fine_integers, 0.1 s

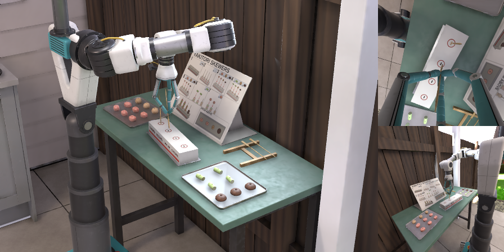R 352 -97 147, 0 0 -100, 96 -28 0, 1, tips 0 -8 199, 5 3 199, -5 3 199. Base. Camera -902 -1849 1156, 55 71 -45, 79 -62 -1
35186,-9667,14724,25113,18833,34,59,0,-789,19949,549,338,19886,-511,263,19906,0,0,0

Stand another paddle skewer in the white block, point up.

34839,-9564,14125,25038,18955,28,30,0,-624,19902,392,240,19816,-303,96,19814,1,-4,-1
